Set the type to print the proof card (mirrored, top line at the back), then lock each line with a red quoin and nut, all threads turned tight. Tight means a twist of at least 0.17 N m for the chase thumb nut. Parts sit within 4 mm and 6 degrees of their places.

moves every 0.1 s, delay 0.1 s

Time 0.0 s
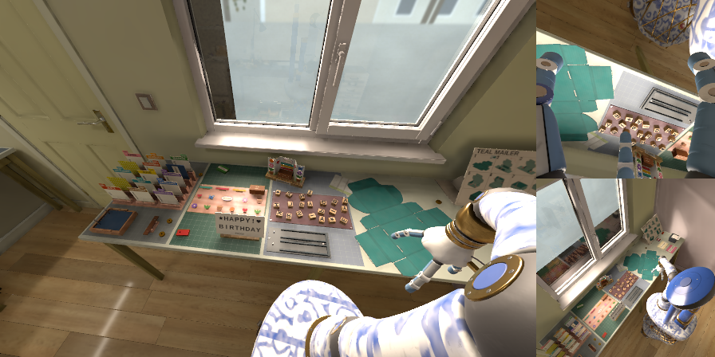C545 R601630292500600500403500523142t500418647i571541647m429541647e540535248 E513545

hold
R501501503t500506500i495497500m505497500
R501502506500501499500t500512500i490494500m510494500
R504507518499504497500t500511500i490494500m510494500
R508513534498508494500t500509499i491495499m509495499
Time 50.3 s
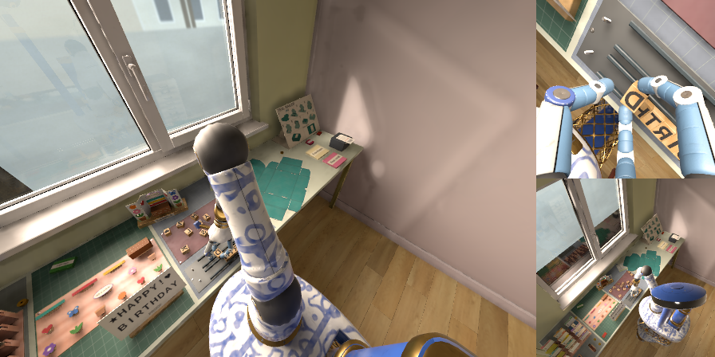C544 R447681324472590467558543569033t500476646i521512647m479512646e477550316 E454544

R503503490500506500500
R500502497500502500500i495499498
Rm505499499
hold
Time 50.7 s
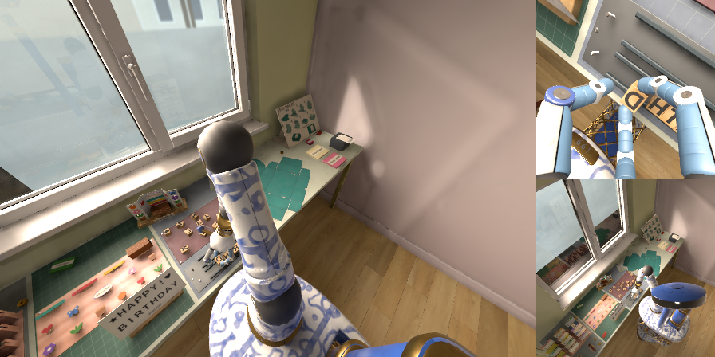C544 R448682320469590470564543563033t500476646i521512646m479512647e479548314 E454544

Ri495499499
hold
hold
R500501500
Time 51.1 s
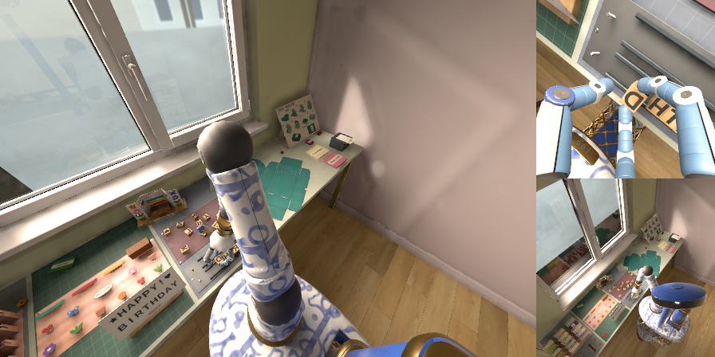C544 R448682320469590469564543564033t500476646i521512647m479512647e479548315 E454544

R500503500m506499499
R500505500500499500500
R500507501
R500508501m506499498
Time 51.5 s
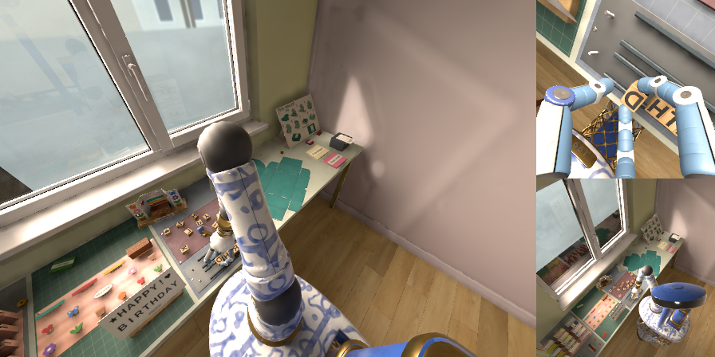C544 R448684320470590469563543564033t500476646i521512647m479512647e479549316 E454544

R502508502
R503508503i494500499
R502507503
R501505502
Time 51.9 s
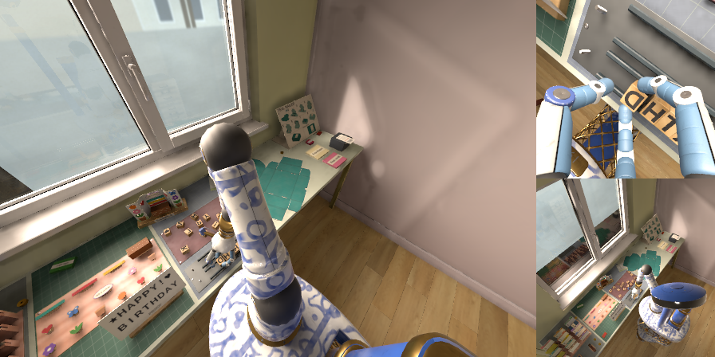C544 R449688321470590469563543564032t500476646i521512647m479512647e478552320 E454544

Rt500498500i496501498m503501498
R501501500t500495500i500503498m500503498
Rm499503498
R500500500i501502498m499503498
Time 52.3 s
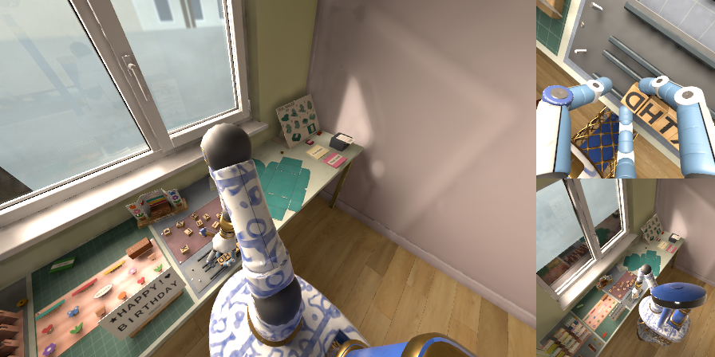C544 R449689321470590469563543564037t500473646i522514646m478513646e478553321 E454544

Ri501501499m499502499
Ri502501500m499501500
Ri502500501m498500501
Ri502500501
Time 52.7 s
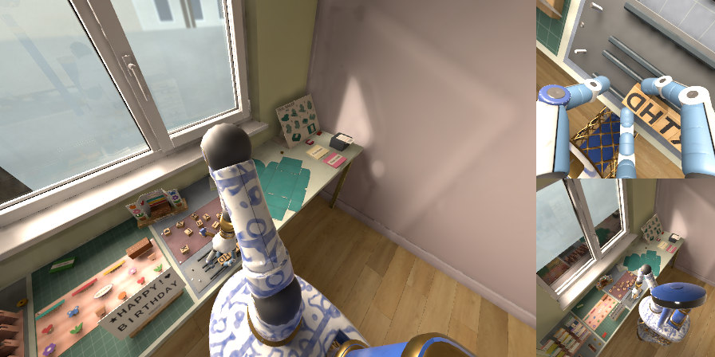C544 R449689321470590469563543564042t500471646i524515646m476515645e478553321 E454544

R500499500i502499501m498499501
R500495500
R500490500
R500486502
R500485506500501500500
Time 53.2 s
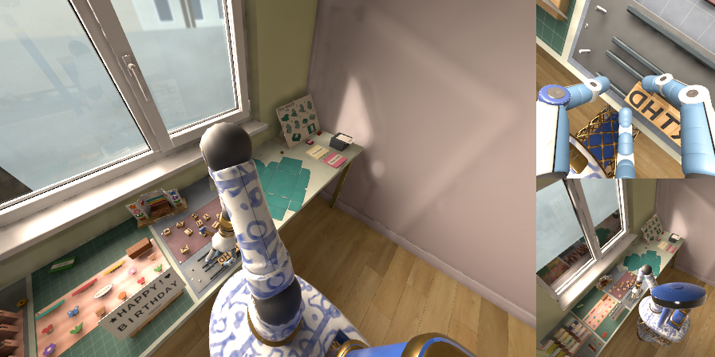C544 R449686321470590469563543564043t500471646i526515646m474515646e478552319 E454544

R498489519500502500500
R496494534500503500500
R494498549499505500500
R494500560499507500500
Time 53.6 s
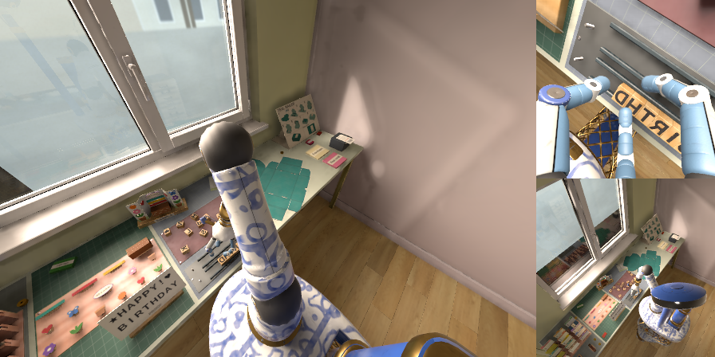C544 R448682332468590470565544562043t500471646i526515646m474515646e479550317 E454544

R494500565500507500500
R494500564501507500500
R494501554501506500500
R496502543501505500500
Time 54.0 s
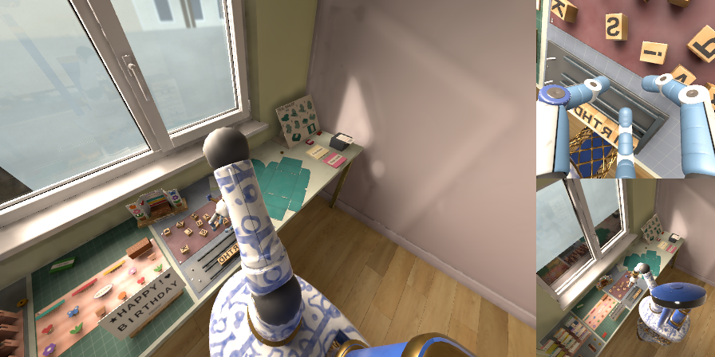C544 R446682359466590473572544555043t500471646i526515646m474515646e476558327 E454544

R497503526
R499504511
R499503503
R500503500
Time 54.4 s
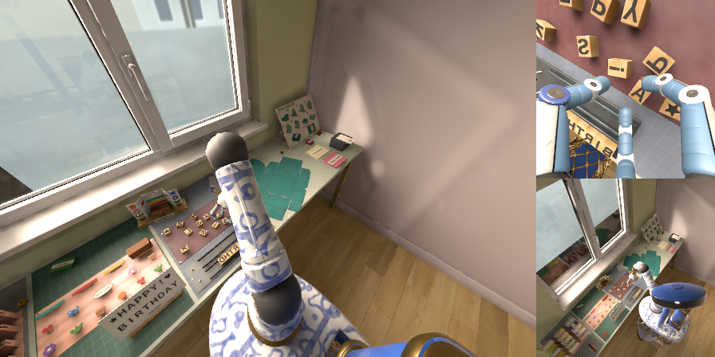C544 R445683369465590474573543553043t500471646i526515646m474515646e475564333 E454544

hold
hold
hold
R500501499
R501503499
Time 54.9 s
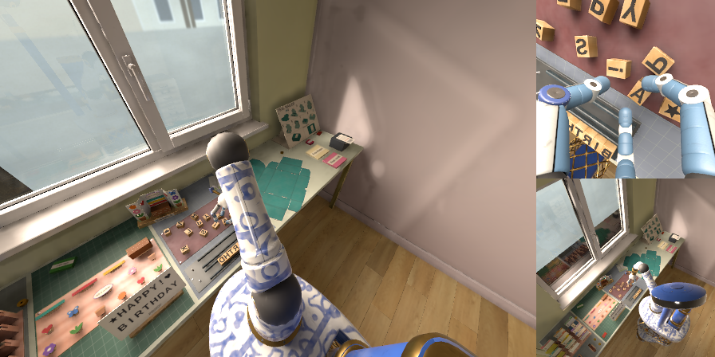C544 R445684369465590474573543553043t500471646i526515646m474515646e475564333 E454544

R501505499
R501506499
R501506499
R501506499
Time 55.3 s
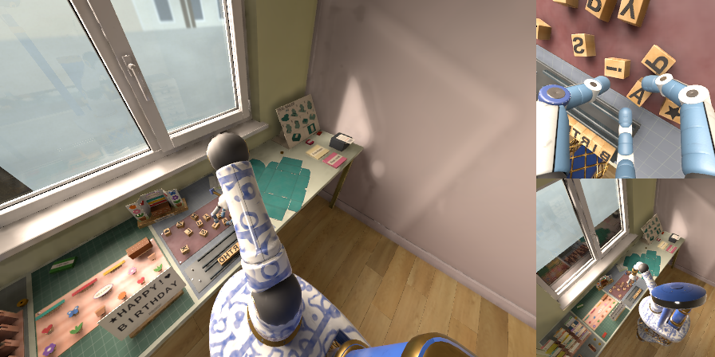C544 R445686368465590474573543553043t500471646i526515646m474515646e475565334 E454544

R501504499
R502502498
R503500496
R503500496
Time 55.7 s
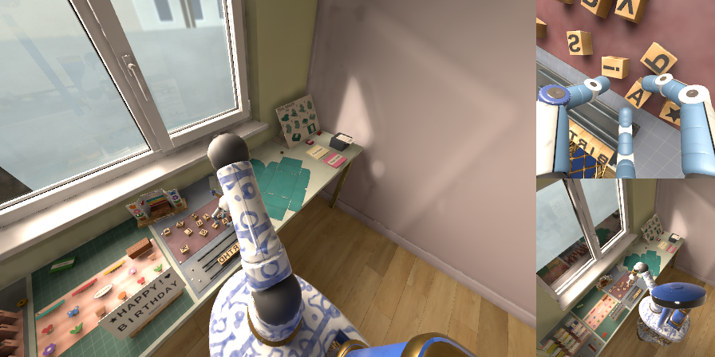C544 R446688368465590474573543553043t500471646i526514646m474515646e475566335 E454544

R501501497
R500503499t500502500i498499500m501499500
R499504500t500504500i496498500m503498500
R500504501t500504500
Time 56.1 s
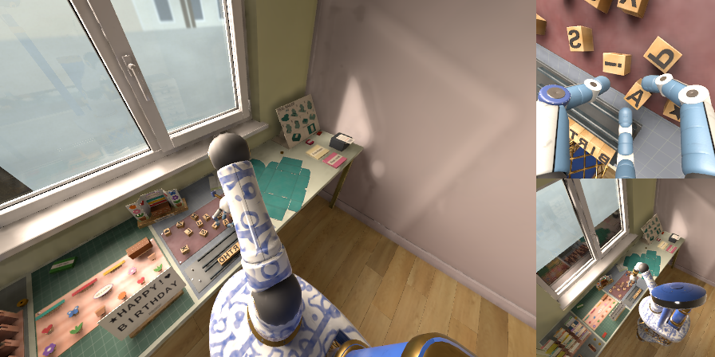C544 R447688367465590474573543553042t500471646i525514646m475514646e475566335 E454544

R500502501t500503500i496498500m503498500
Rt500502499i496498499m503499499
Rt500511496i486492494m513493494
Rt500518492i478487487m523487488
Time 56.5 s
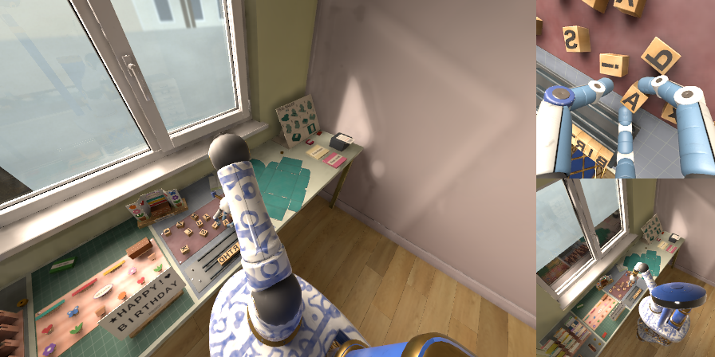C544 R446690367465590474573543553034t500476646i522512646m477513646e475567335 E454544

Rt500517492i476488486m524487487
R500499500t500491504i502505502m500504502
R500495500t500485507i503506503m499505503
R500491500t500484507i503507503m499506503
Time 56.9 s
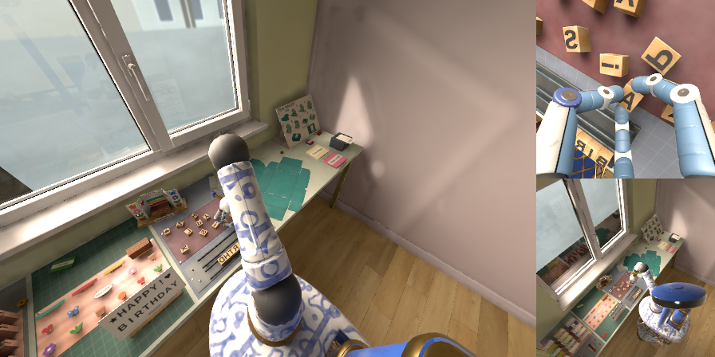C544 R446689367465590474573543553021t500488641i520505644m479506645e475566335 E454544

R500486499t500495502i500506502m501505502
R500483499t500501500i498505501m502504501
R500484496i498501499m502500499
R500488490500499500500i498498498
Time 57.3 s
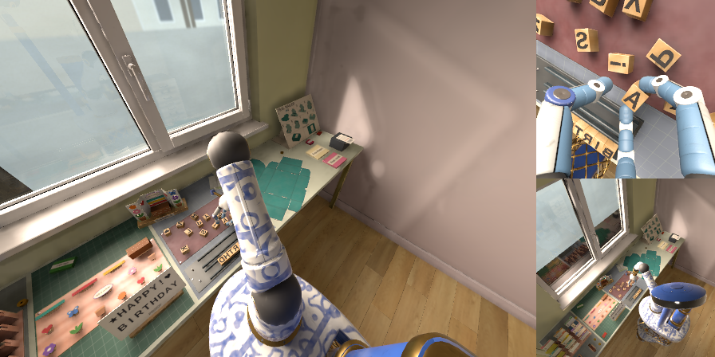C544 R446684367465590475573543553036t500475647i523514648m478514648e476563332 E454544

R499494474500497500500i498497498m502497498
R498498457500496500500t500500499i497498499
R498500444500495500500
R498500437499494500500m502499499
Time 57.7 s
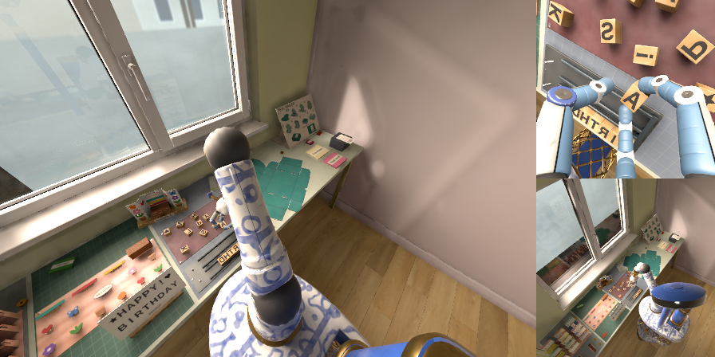C544 R446681356466590474571543555033t500476647i522512647m479512647e476557326 E454544

R497500434499494500500i497499499
R498500436499494500500
R499501446499495500500i496499499m503500499
R499502458499496500500
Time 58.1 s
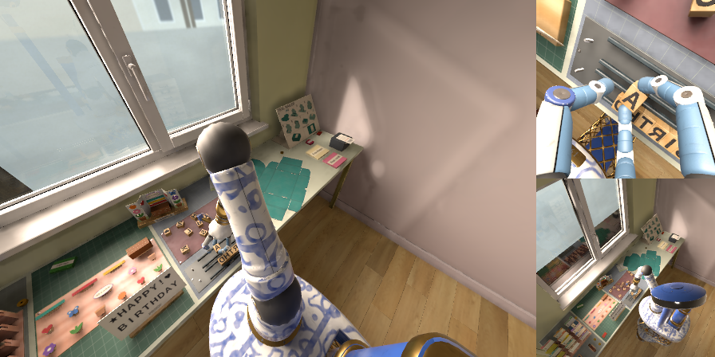C544 R444681328468590471566543561033t500476646i522512647m478511647e478550316 E454544

R499503475
R499503489500499500500
R500502497500499500500m504500499
hold
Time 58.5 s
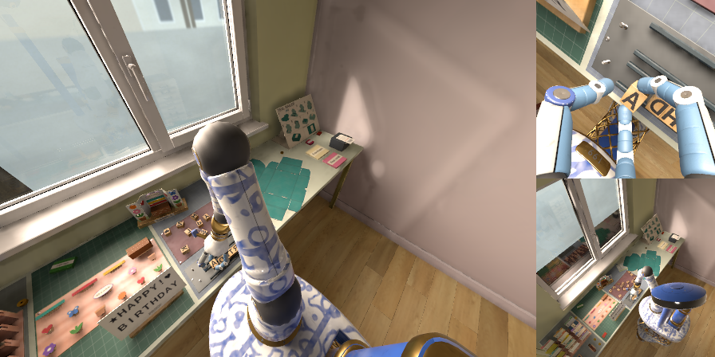C544 R444682316469590470564543563033t500476646i521512647m478512647e478548313 E454544

hold
Ri496500499m504500499
hold
Rm505500499
hold
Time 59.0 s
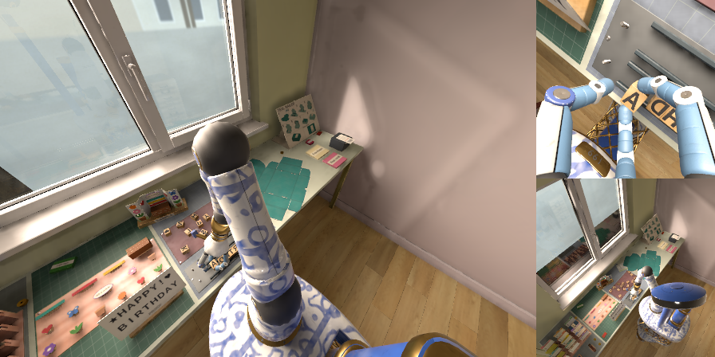C544 R444682316469590469564543564033t500476646i521512647m479512647e478548313 E454544

R499501500i495499499m505499499
R499503500500499500500
R500505501
R500507501
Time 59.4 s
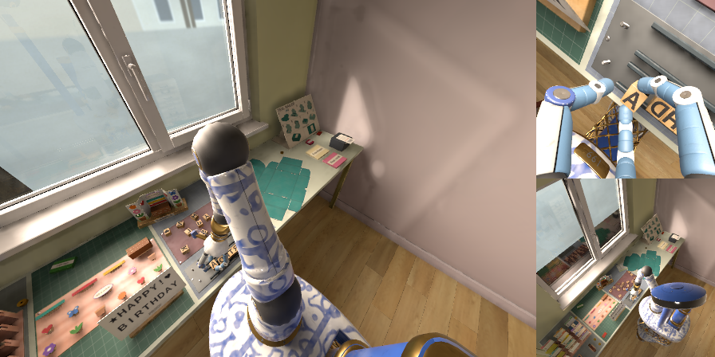C544 R444683316470590469563543564033t500476646i521512647m479512647e477549314 E454544

R501508501
R502509502m505499498
R502508503i495500498
R502507503m506499498
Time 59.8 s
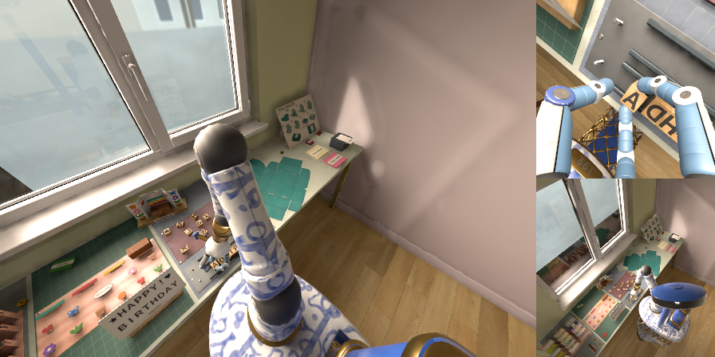C544 R444687316470590469563543564033t500476646i521512647m479512647e476551317 E454544

R502504502
R501502501t500497501i498502499m503500499
Rt500494500i500503499m500502499
Rt500495500i501503499m499503499
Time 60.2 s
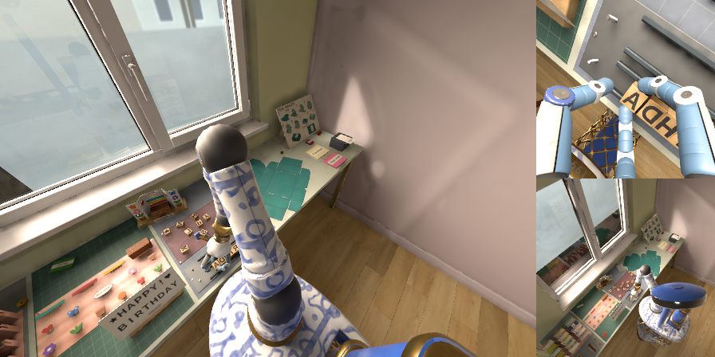C544 R445689317470590469563543564034t500475647i522513647m479512647e476553320 E454544

Ri501503499m499503499
Ri502502499m499502499
Ri502501500m498501499
Ri503500501m498500501
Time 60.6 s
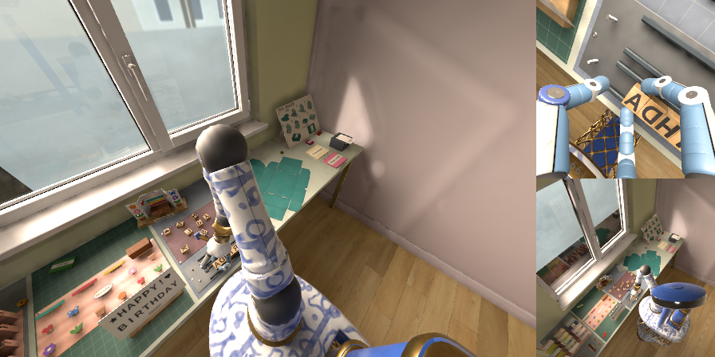C544 R445689317470590469563543564041t500471647i523516645m477515645e476553320 E454544

Ri502499501
Rm499499501
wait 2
R500496500
R501491500
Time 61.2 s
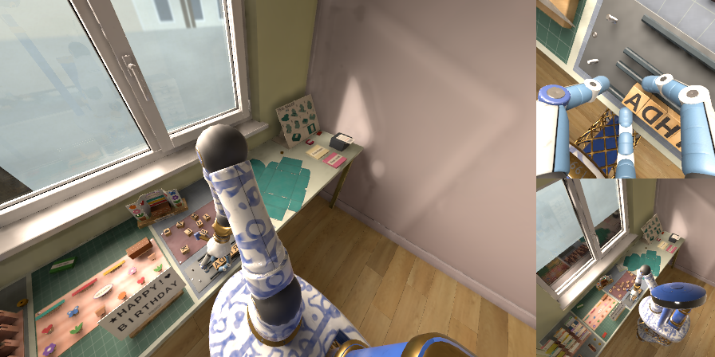C544 R445689317470590469563543564043t500471647i525515646m475515646e476553320 E454544

R501487501500498500500
R501485505500495500500
R502489519500485500500
R504494533500473500500
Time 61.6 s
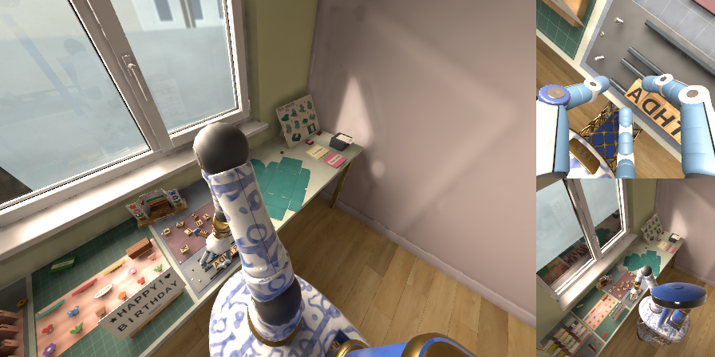C544 R445683319471590467559543568043t500471647i525515646m475515646e477550315 E454544

R506498549500461500500
R509500560500453499500
R510501565500449499500
R510501567500447500500
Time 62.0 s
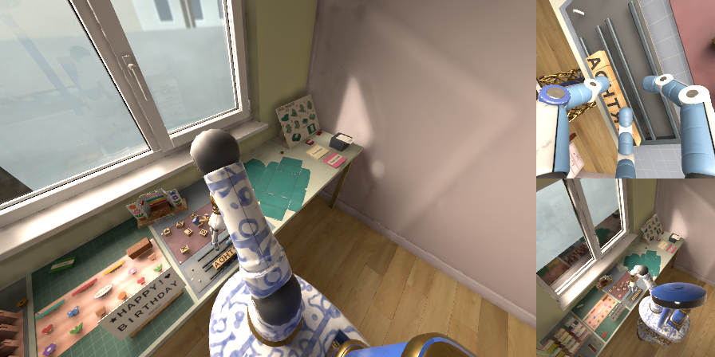C544 R449682341495590457509544589043t500471647i525515646m475515646e471557323 E454544

R510500566501447500500
R509500564501449500500
R507501554501457500500
R505503541501467500500
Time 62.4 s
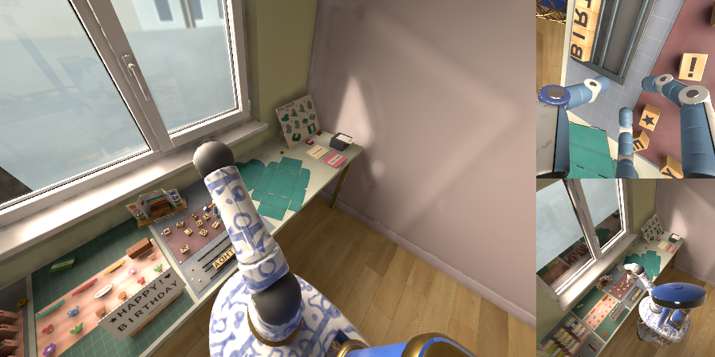C544 R455682369527590465445544571043t500471647i525515646m475515646e466570334 E454544

R502504523501481500500
R500505509501492500500
R499504502501497500500
R499503499
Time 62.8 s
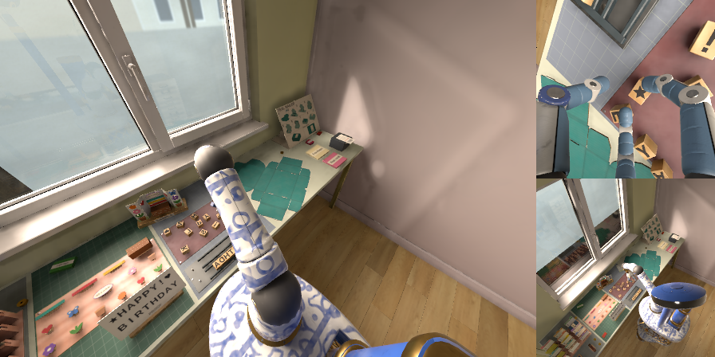C544 R457684378534590473429544556043t500471647i525515646m475515646e464576337 E454544

hold
hold
R500500500
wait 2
R500502500
R500504500
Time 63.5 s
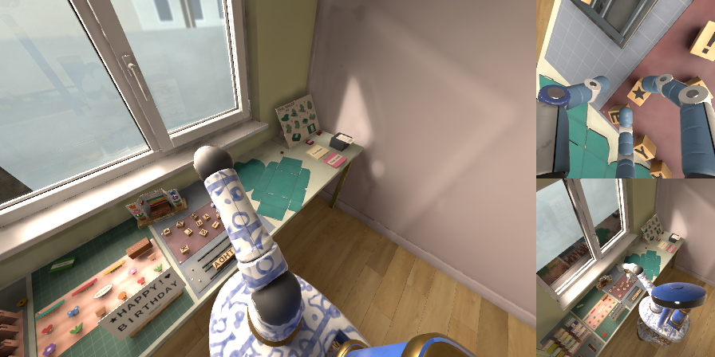C544 R456684378535590474429544555043t500471647i525515646m475515646e463576337 E454544

R500507500
R500509500
R500509500
R500507500t500503500i498499500m502499500
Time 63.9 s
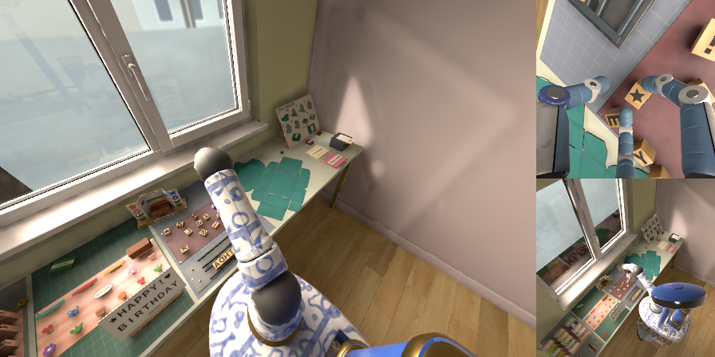C544 R456687378535590473429544555043t500471647i525515646m475515646e463578338 E454544

R500505500t500505500i496498500m504498500
Rm504498500
Rt500501500i499499500m501500500
R500500500t500507498i492495497m509495497
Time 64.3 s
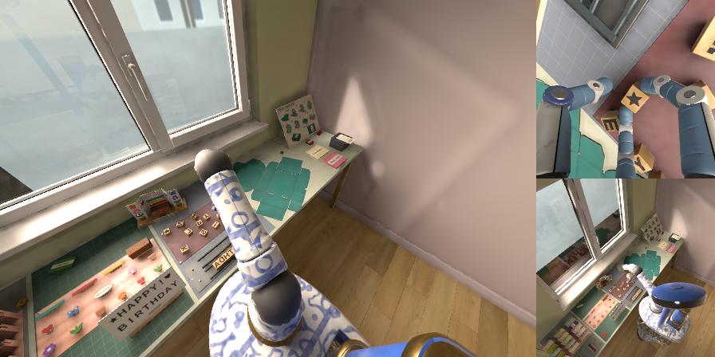C544 R456689378535590473429544555036t500475646i523513646m478513646e462580338 E454544

Rt500514494i482490491m518490491
Rt500519491i476487486m524486486
Rt500495502i500502501m500503501
R500499500t500488506i501505503m498506503
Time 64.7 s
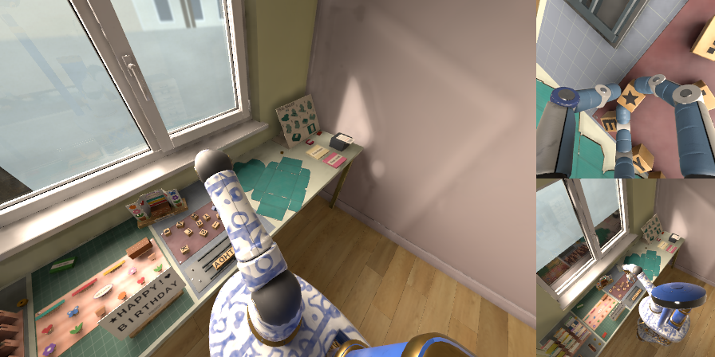C544 R456690378535590474429544556020t500488641i520506644m480506644e462580338 E454544

R500495500t500486506i501506503
R500490500t500495502i499505501m500505501
R501485500t500499500m501504500
R501483499500499500500i498502500m502503500
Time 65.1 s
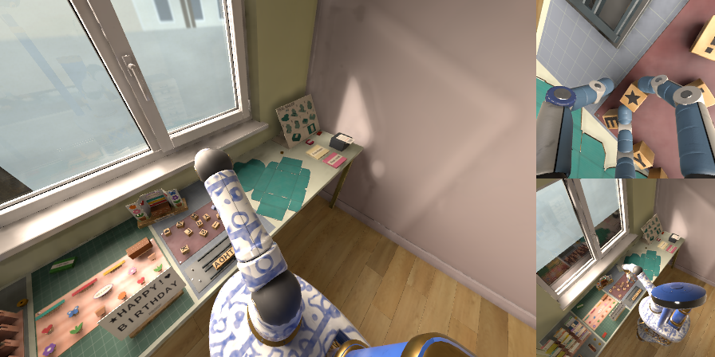C544 R456687378534590474429543556035t500475647i522512647m478512647e463578338 E454544

R501484498500496500500i498501500m502501500
R501488494500491500500i497500500m502499500
R503493486500478500500i497499499m502498499
R506497479500465500500i497498499m503498499
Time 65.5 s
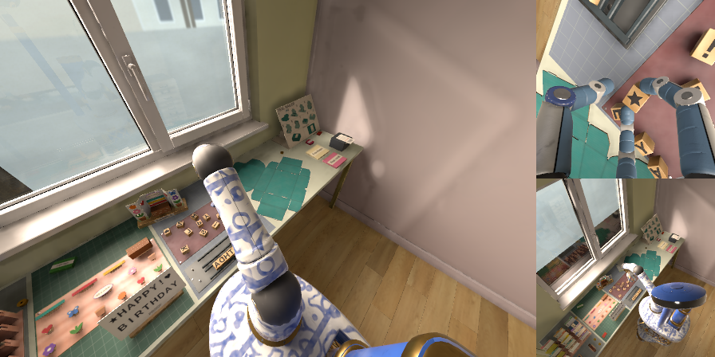C544 R457681377536590476425543551036t500476647i522515648m478515648e464573335 E454544

R507499472500454499500i497498499m503498499
R508500468500447499500i497498499m503498499
R507500466500444499500i497498498m504498498
R507500467500447500500i497498498m504498498
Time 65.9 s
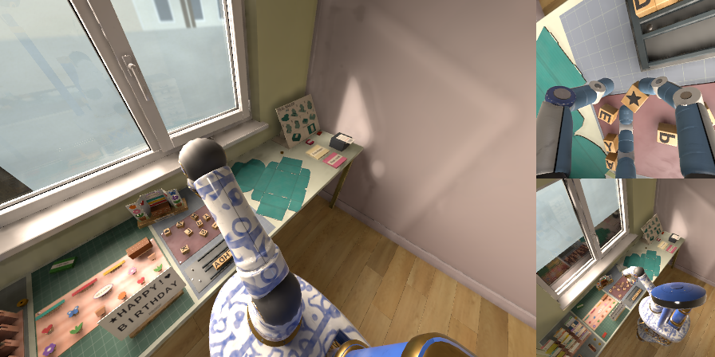C544 R460681366543590503410543495034t500476647i521513647m478513648e463561322 E454544

R506501473499457500500m504498498
R505503480499468499500i497498499
R502504489500482499500i496499499m504499499
R501503495500493500500i496499499
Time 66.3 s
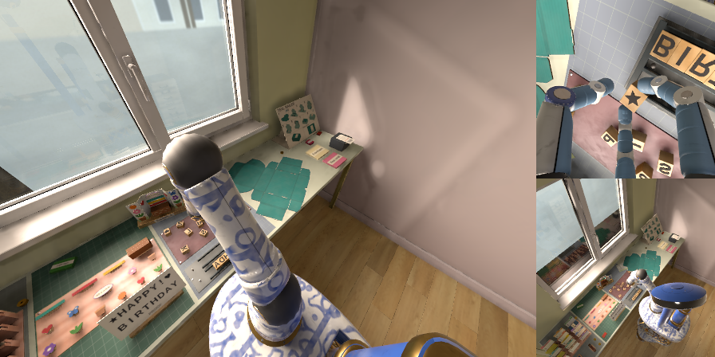C544 R462681355532590529432543440033t500476647i522512647m479511646e465552309 E454544

hold
hold
Ri495500499
hold
